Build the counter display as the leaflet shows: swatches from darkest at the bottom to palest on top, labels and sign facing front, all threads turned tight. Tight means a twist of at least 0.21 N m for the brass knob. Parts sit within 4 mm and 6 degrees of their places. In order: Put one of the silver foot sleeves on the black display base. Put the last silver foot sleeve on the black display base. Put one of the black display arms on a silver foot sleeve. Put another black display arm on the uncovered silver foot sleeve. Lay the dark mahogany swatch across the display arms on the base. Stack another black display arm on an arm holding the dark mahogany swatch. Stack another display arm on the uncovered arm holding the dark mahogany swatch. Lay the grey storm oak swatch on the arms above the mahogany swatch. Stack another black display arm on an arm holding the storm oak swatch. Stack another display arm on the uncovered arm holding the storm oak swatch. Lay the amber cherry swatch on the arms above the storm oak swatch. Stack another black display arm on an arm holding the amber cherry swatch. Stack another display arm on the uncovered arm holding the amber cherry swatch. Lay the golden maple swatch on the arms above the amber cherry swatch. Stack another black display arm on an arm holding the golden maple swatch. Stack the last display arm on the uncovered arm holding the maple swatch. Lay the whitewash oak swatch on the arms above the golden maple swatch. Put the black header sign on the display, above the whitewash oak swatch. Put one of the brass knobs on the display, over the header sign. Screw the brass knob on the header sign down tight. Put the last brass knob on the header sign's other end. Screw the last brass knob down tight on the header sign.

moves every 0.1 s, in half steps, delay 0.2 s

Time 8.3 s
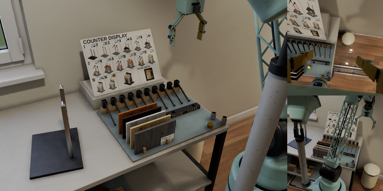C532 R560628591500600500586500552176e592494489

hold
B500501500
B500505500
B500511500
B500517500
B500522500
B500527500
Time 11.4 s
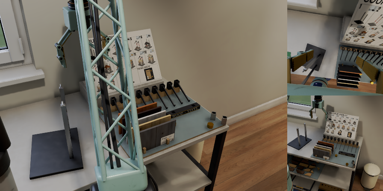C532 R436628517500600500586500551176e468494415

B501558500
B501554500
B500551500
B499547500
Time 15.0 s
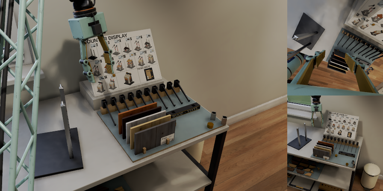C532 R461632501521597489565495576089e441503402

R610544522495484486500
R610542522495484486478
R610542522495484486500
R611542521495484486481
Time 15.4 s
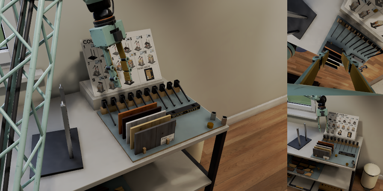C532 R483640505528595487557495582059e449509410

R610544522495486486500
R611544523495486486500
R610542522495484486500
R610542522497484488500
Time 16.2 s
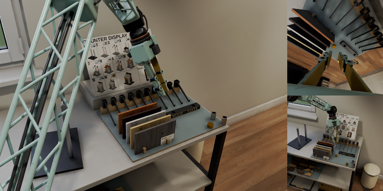C532 R528657513543589485539497592031e467525425

R610544522497486488500
R608544521499486489500
R610546522499488489500
R606546520499488489500
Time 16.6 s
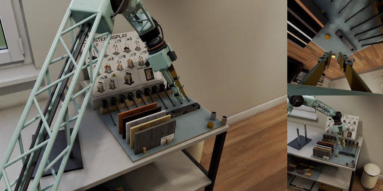C532 R550666517549586485531499595031e477536432

R600550518499488489500
R590548512500490490500
R571542510501492493500
R550536504502494494500
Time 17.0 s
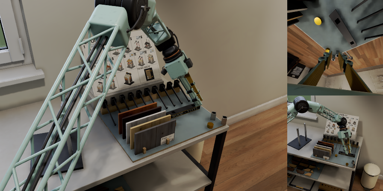C532 R572675521554583486524501597031e488547437

R530524501502494494500
R514518498
R504510501
hold
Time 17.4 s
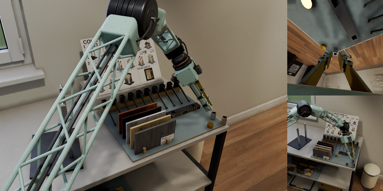C532 R583682522557581488520501598031e495554439

hold
R500500500
hold
hold
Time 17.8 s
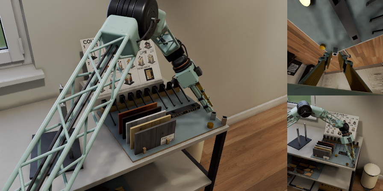C532 R584684522558581489519500598031e495554439

R508516499500502500500
R518530496
R526540495
R525534494
R521528496
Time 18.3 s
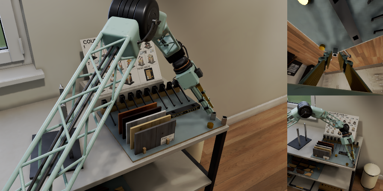C532 R586687521558581488520500598031e496556440

R515522497
R508508499
hold
hold
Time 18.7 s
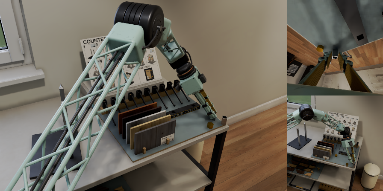C532 R590693520558581488520500598031e499561441

R498500499500500500479
hold
hold
hold
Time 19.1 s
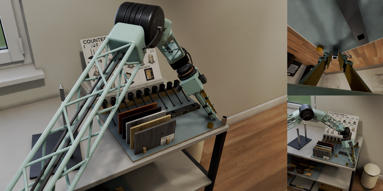C532 R590693520558581488520500598031e499561441

hold
hold
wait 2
R499484502
R494466501
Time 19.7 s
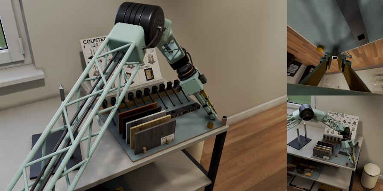C532 R590693520558581488520500598022e499561441

R472448493502498501500
R450444486500496500500
R425440479499496502500
R410442475496496502500
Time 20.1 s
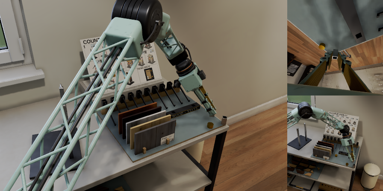C532 R587686520558581490519499598022e498556439

R400446472498496503500
R398450471498494503500
R397454470496494502500
R395454471496494502500
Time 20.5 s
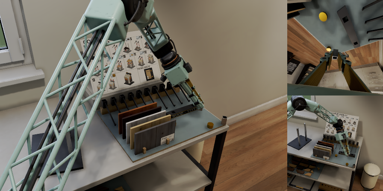C532 R568674515559580493514498599022e486539432

R397456473496494502500
R395456471496494505500
R395458471496494505500
R395456471496492505500
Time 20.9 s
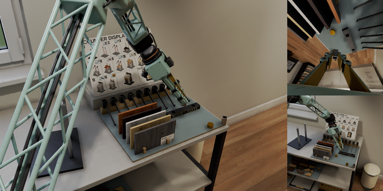C532 R547665509560580497507498600022e472525424

R395458471496492502500
R395456471498492503500
R394458473498492503500
R395456471496492502500
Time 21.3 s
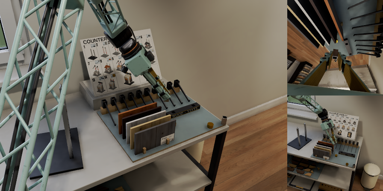C532 R525656504560580501500499600022e459514415

R397458473496492502500
R397458473496492502500
R394456473498492503500
R394456473498492503500
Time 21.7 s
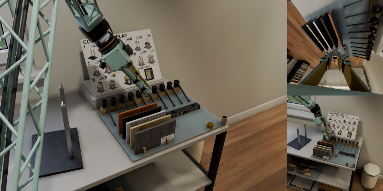C532 R503647498560580505493499600022e447505404

R394456473498492503500
R395458471496492502500
R395458471496492502500
R394458473498492503500
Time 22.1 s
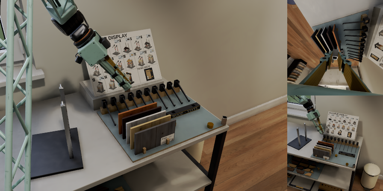C532 R482638493559580510486499599022e436497394

R394456473498492503500
R394456473498492503500
R395458471496492502500
R394460473496492502500
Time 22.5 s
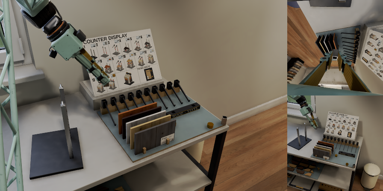C532 R460629487558580514479499598022e427492383

R394462473496494502500
R394464473498494503500
R397472476499494502500
R407482476499496502500
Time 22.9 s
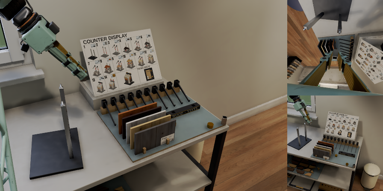C532 R438620482557580517473499596022e420489374

R430502483
R453516489496498502500
R475522496
R491518498
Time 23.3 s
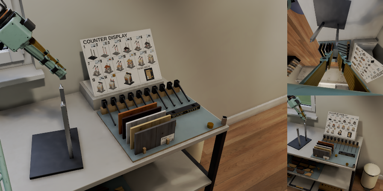C532 R421618477557580519470499595022e413488370

R500510500
hold
hold
R502510501
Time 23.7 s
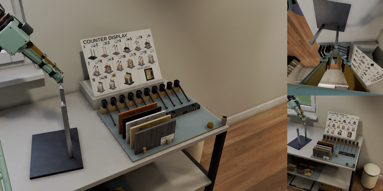C532 R419621477556581518469500595022e412489371

R502520501
R502526501
R500526500502500501500
R500526500
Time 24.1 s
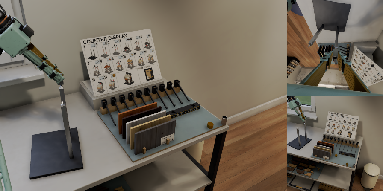C532 R419623477556581518469500595022e412489372

R500528500
R498538499
R500556500
R499576502
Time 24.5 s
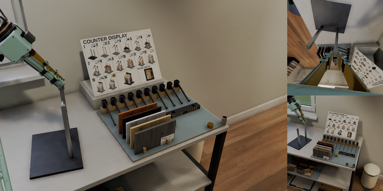C532 R419629477556581518469500595022e410490375

R499590502
R499596502
R499598502
R499600502
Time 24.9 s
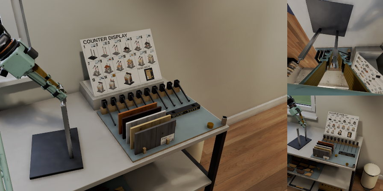C532 R419645477556580519469499595022e407495382

R499598502
R499598502
R499598502
R499594502
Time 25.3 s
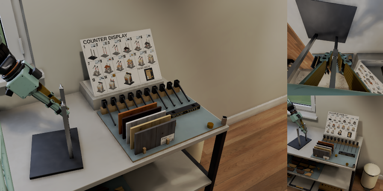C532 R419666477556580519469500595022e401503395

R499588502
R499570502
R499554502
R499536502
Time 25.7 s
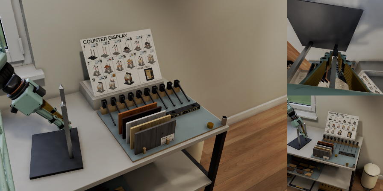C532 R419685477556581518470500595022e396513407

R499524502
R500512500
hold
hold
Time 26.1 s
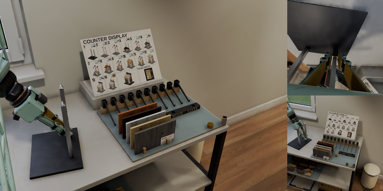C532 R419692477556581518470500595022e394519413

R500500500500500500500
hold
hold
hold
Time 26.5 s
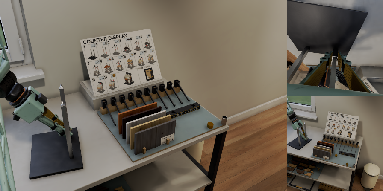C532 R419692477556581518469500595022e393519413

R500500500500500500510
R500500500500500500509
hold
hold
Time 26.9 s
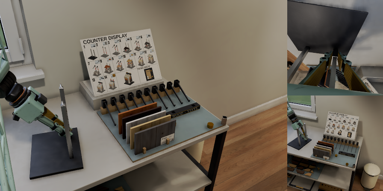C532 R419693477556581518469500595029e393519413

hold
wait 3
R490484497
R477464494499500502500
R461434488499502502500
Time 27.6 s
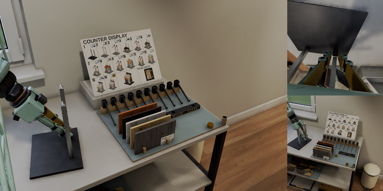C532 R419692477556581518469500595031e393519413

R455418486499504502500
R455400486500506500500
R466394489500506500500
R475390490497508500500
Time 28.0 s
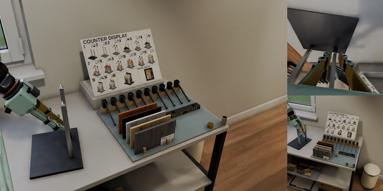C532 R412681475555581518470499595031e393512404

R481386492497508500500
R487386497498508499500
R492384497498508499500
R497384500498508499500
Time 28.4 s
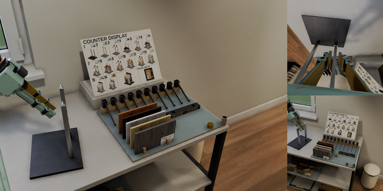C532 R406658473555582516474499597031e397501390

R504384501498508499500
R515388504498508499500
R529392508498510499500
R556408516498510499500
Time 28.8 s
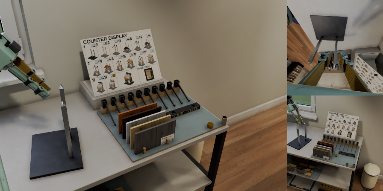C532 R405634473555583513478499598031e403493378

R581428520500510497500
R603460524500510497500
R609488527500508497500
R613512527500508497500
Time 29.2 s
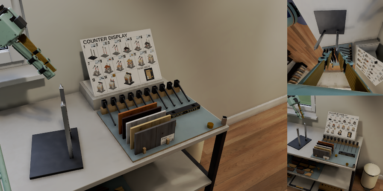C532 R415614475554583509484499599031e412489372

R611526526501508498500
R610536528501508498500
R609540527502508497500
R607544525502508497500
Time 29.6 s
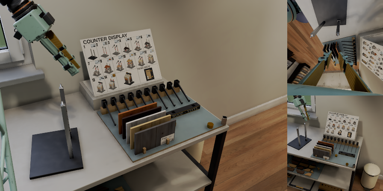C532 R438615480554584505491500600031e421489375

R606542524503508500500
R607542525503508500500
R607542528501508498500
R607544528501508498500
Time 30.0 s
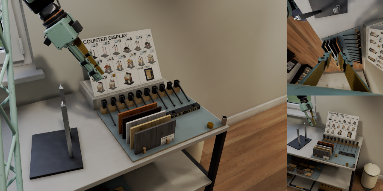C532 R460624485554584502497500600031e429492383

R609544527503508500500
R608542524504508498500
R607542525504506498500
R607542525501506498500
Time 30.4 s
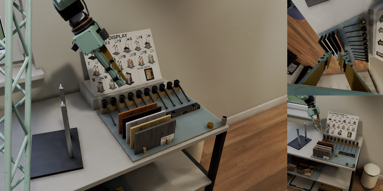C532 R482632490553585498504500600031e438497393

R609542527501506498500
R607542528504508498500
R607544525504508498500
R607544525503506500500
